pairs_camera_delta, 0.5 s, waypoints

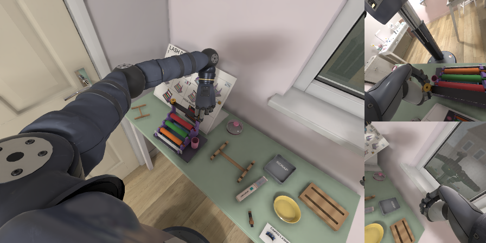R 454 158 405, 11 34 93, 29 -91 30, 0, tips 17 45 123, 24 54 125, 6 50 125, -10 42 60, -22 40 54. L 69 -28 707, -2 62 79, 8 -78 62, 19, tips 15 -29 125, 24 -63 126, 6 -63 125, -10 -43 56, -22 -42 51. Base. Head 33 51. Camera 703, 0 -62 -78

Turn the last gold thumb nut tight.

R: position x=+0 y=+0 z=+0 grip=+1 thumb thumb_x=+0 thumb_y=+2 thumb_z=-1 index index_x=-1 index_y=-2 index_z=-1 middle middle_x=+1 middle_y=-1 middle_z=-1 ring ring_x=+0 ring_y=+0 ring_z=+0 little little_x=+0 little_y=+0 little_z=-1 | L: position x=-1 y=-2 z=-2 rotation rx=+1.1 ry=-29.5 rz=-37.5 grip=+10 thumb thumb_x=+1 thumb_y=+5 thumb_z=+0 index index_x=+0 index_y=-5 index_z=+0 middle middle_x=+0 middle_y=-5 middle_z=+0 ring ring_x=+0 ring_y=+2 ring_z=+1 little little_x=+0 little_y=+0 little_z=+0 | base forward=+0 left=+0 turn_left=+0.0 | head pan=-0.2 tilt=+0.0
